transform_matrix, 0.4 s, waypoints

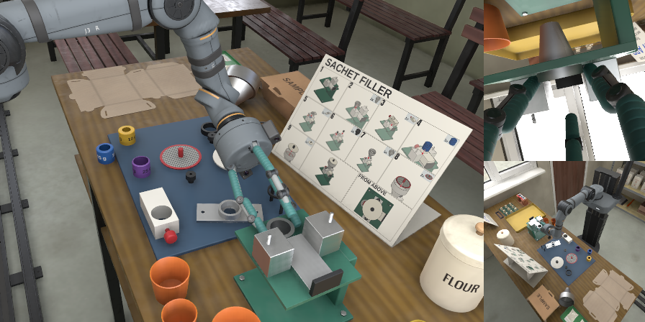R 585 -262 166, -7 -94 -34, 88 10 -46, 66. Base. Camera 206 -679 710, 45 66 -60, 85 -52 7
matrix: -0.463 0.884 -0.069 0.585 0.330 0.099 -0.939 -0.262 -0.823 -0.457 -0.337 0.166; gripper: 0.066
base: 0.000 0.000 0.000

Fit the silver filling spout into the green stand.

matrix: -0.462 0.884 -0.071 0.588 0.332 0.099 -0.938 -0.230 -0.822 -0.457 -0.339 0.188; gripper: 0.067
